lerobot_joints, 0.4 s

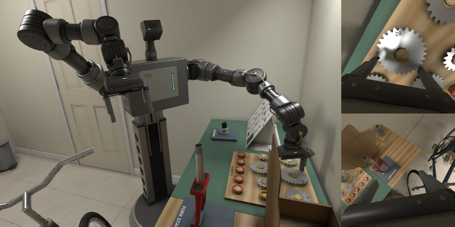R joints 145 39 -121 121 -68 9 -12, 530 -281 1195, 50 0 -87, 0 -100 0, 110. L joints 85 23 -125 46 -59 22 -84, 648 369 793, 0 0 -100, -42 -91 0, 110. Torso joints 735. Base. Camera 1102 -436 1390, -84 42 -33, 47 88 -8
{"right_j1.pos": 144.7, "right_j2.pos": 39.4, "right_j3.pos": -120.9, "right_j4.pos": 121.2, "right_j5.pos": -67.9, "right_j6.pos": 8.9, "right_j7.pos": -12.0, "right_grip.pos": 100, "left_j1.pos": 85.5, "left_j2.pos": 22.7, "left_j3.pos": -125.3, "left_j4.pos": 45.9, "left_j5.pos": -59.0, "left_j6.pos": 21.5, "left_j7.pos": -84.2, "left_grip.pos": 100, "t1.pos": 735.3, "forward.pos": 0.0, "left.pos": 0.0, "turn_left.pos": 0.0}

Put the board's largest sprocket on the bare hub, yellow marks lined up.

{"right_j1.pos": 144.7, "right_j2.pos": 39.5, "right_j3.pos": -120.9, "right_j4.pos": 121.2, "right_j5.pos": -67.9, "right_j6.pos": 8.9, "right_j7.pos": -12.0, "right_grip.pos": 100, "left_j1.pos": 87.4, "left_j2.pos": 25.3, "left_j3.pos": -123.9, "left_j4.pos": 51.7, "left_j5.pos": -60.0, "left_j6.pos": 18.4, "left_j7.pos": -82.5, "left_grip.pos": 100, "t1.pos": 735.4, "forward.pos": 0.0, "left.pos": 0.0, "turn_left.pos": 0.0}
